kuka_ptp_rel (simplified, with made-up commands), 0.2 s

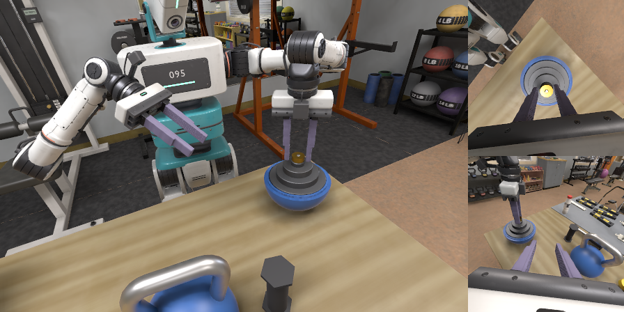R joints 63 32 -42 131 -119 83 30, 451 -2 236, 52 63 -58, 77 -64 0, 50. L joints 94 48 -77 98 -85 105 -160, 470 251 148, 0 0 -100, 51 86 0, 42. Torso joints 392. Base. Camera 934 -21 506, -81 18 -55, 27 96 -9

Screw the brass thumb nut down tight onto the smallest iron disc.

R: PTP_REL {A1 -0.01, A2 0.05, A3 0.05, A4 0.06, A5 0.03, A6 0.01, A7 0.02}
L: PTP_REL {A1 0.11, A2 0.18, A3 0.00, A4 0.15, A5 0.09, A6 0.02, A7 10.68}
